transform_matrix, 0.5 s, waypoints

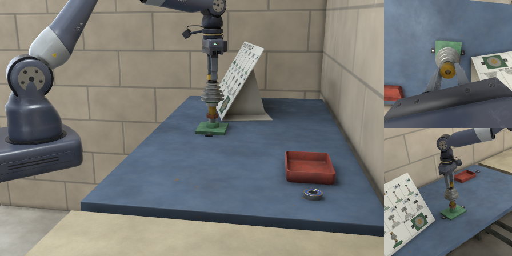R 622 -76 188, 0 0 -100, 39 92 0, 34. Base. Camera -176 -1168 382, 53 81 -27, 84 -55 -1
matrix: -0.920 0.392 0.002 0.622 0.392 0.920 -0.001 -0.076 -0.002 -0.001 -1.000 0.188; gripper: 0.034
base: 0.000 0.000 0.000

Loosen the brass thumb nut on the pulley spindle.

matrix: -0.927 0.376 0.011 0.622 0.376 0.927 0.001 -0.077 -0.010 0.005 -1.000 0.188; gripper: 0.049
